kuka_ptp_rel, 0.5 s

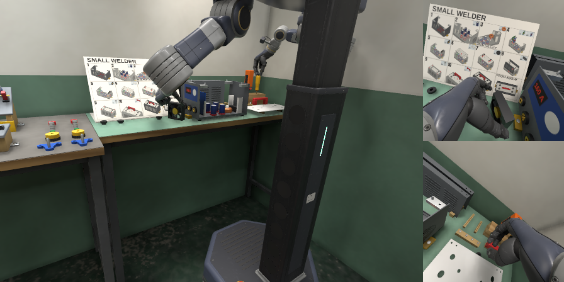R joints 80 85 -81 114 69 -69 35, 463 -316 1038, 0 0 -100, 100 0 0, 8, tips 14 35 124, 23 58 125, 6 59 125, -10 40 66, -22 39 60. L joints 107 58 -120 117 35 -27 74, 434 240 905, 33 -63 -71, -89 -46 0, 65, tips 15 8 124, 15 -102 125, 6 -43 74, -10 -40 66, -21 -39 60. Torso joints 600. Base. Camera -550 689 1104, 78 -53 -34, -55 -83 5

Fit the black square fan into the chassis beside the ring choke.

R: PTP_REL {A1 -0.01, A2 -0.05, A3 -0.07, A4 -0.03, A5 -0.07, A6 0.04, A7 -0.01}
R: GRIP(8.6)
L: PTP_REL {A1 -0.04, A2 -2.78, A3 -1.70, A4 -1.39, A5 -5.04, A6 -0.03, A7 2.62}
L: GRIP(65.8)
